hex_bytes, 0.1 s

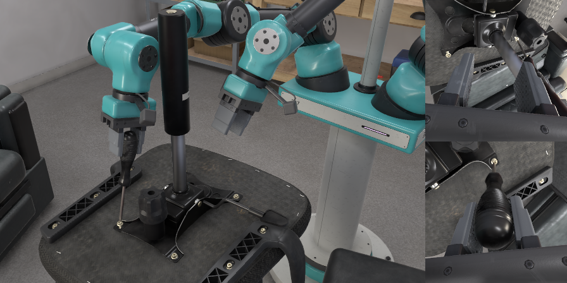R -178 474 740, -15 96 -24, -76 -27 -60, 33. L 33 450 782, -42 87 -26, -54 -47 -70, 49. Camera 1450, 0 53 85, 100 0 0

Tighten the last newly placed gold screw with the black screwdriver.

80080481E7FD7FC7ABFFD8008008008008008007A1
